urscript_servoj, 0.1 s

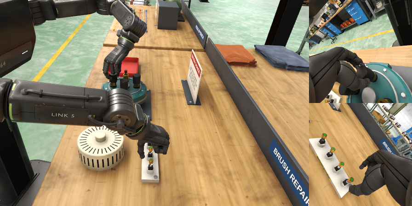R joints 97 38 -110 65 111 -42 -16, 676 -217 973, 0 0 -100, 81 58 0, 30, tips 13 10 105, 12 69 105, 5 37 62, -9 33 56, -18 33 50. L joints 99 42 -101 97 132 -72 -76, 453 101 1015, 0 0 -100, 53 85 0, 27, tips 13 -19 104, 20 -59 105, 5 -58 105, -8 -34 55, -18 -33 50. Torso joints 727. Base. Camera 731 -655 1435, -12 82 -56, 98 19 7
servoj([1.6862, 0.6637, -1.9181, 1.1365, 1.9377, -0.7275, -0.2758]) # right
rq_move(159) # right
set_thumb([0.013, 0.010, 0.105]) # right
set_index([0.012, 0.069, 0.105]) # right
set_middle([0.005, 0.037, 0.062]) # right
set_ring([-0.009, 0.033, 0.056]) # right
set_little([-0.018, 0.033, 0.050]) # right
servoj([1.7199, 0.7327, -1.7562, 1.6855, 2.2978, -1.2649, -1.3248]) # left
rq_move(170) # left
set_thumb([0.013, -0.019, 0.104]) # left
set_index([0.020, -0.059, 0.105]) # left
set_middle([0.005, -0.058, 0.105]) # left
set_ring([-0.008, -0.034, 0.055]) # left
set_little([-0.018, -0.033, 0.050]) # left
set_torso([0.727])
set_base([0.000, 0.000, 0.0000])

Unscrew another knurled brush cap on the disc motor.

servoj([1.6889, 0.6659, -1.9184, 1.1401, 1.9372, -0.7284, -0.2739]) # right
rq_move(158) # right
set_thumb([0.012, 0.010, 0.105]) # right
set_index([0.012, 0.070, 0.105]) # right
set_little([-0.018, 0.033, 0.049]) # right
servoj([1.8065, 0.8495, -1.8459, 1.8766, 2.1633, -0.9621, -0.8683]) # left
rq_move(228) # left
set_thumb([0.014, -0.041, 0.097]) # left
set_index([0.019, -0.047, 0.102]) # left
set_middle([0.005, -0.049, 0.101]) # left
set_ring([-0.008, -0.034, 0.053]) # left
set_little([-0.018, -0.033, 0.049]) # left
